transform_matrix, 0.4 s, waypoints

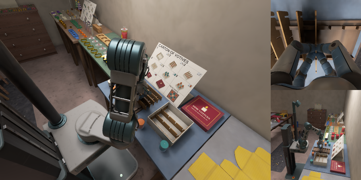R 398 25 58, 0 1 -100, -63 78 0, 5, tips 0 -11 156, 12 0 156, 0 12 156, -11 0 157. Base. Camera 18 -337 694, 48 49 -73, 74 -67 4
matrix: -0.775 -0.631 -0.001 0.398 -0.631 0.775 0.006 0.025 -0.003 0.005 -1.000 0.058; gripper: 0.005; thumb: 0.000 -0.011 0.156; index: 0.012 0.000 0.156; middle: 0.000 0.012 0.156; ring: -0.011 0.000 0.157
base: 0.000 0.000 0.000

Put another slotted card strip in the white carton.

matrix: -0.775 -0.632 -0.001 0.398 -0.632 0.775 0.005 0.025 -0.002 0.005 -1.000 0.085; gripper: 0.000; thumb: 0.000 0.001 0.149; index: -0.006 0.000 0.145; middle: 0.000 -0.007 0.144; ring: 0.009 0.000 0.144
